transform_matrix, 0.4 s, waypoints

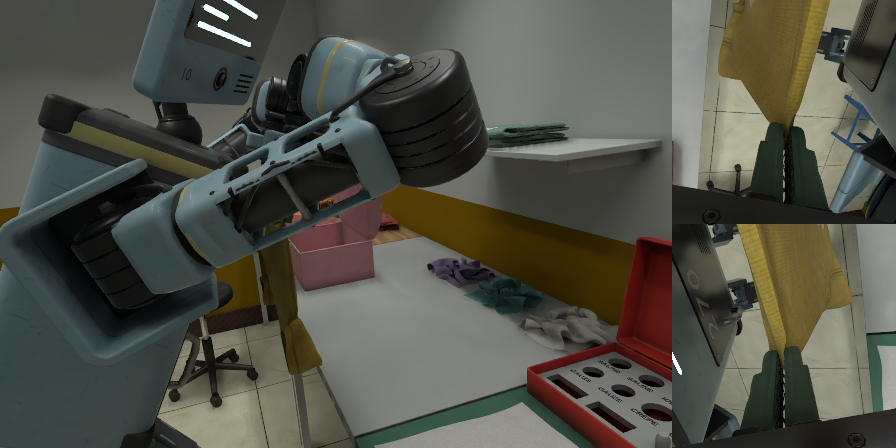R 258 -88 330, -35 0 -94, 94 -1 -35, 4. L 256 158 327, -34 1 -94, -94 1 34, 4. Base. Camera 156 -747 466, 26 94 -24, 95 -29 -10
right matrix: 0.010 0.935 -0.354 0.258 1.000 -0.010 0.003 -0.088 0.000 -0.354 -0.935 0.330; gripper: 0.004
left matrix: -0.012 -0.939 -0.344 0.256 -1.000 0.008 0.014 0.158 -0.010 0.344 -0.939 0.327; gripper: 0.004
base: 0.000 0.000 0.000

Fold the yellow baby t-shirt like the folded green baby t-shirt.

right matrix: 0.011 0.935 -0.354 0.259 1.000 -0.010 0.004 -0.088 0.000 -0.354 -0.935 0.293; gripper: 0.006
left matrix: -0.012 -0.939 -0.344 0.257 -1.000 0.008 0.013 0.158 -0.010 0.344 -0.939 0.291; gripper: 0.005
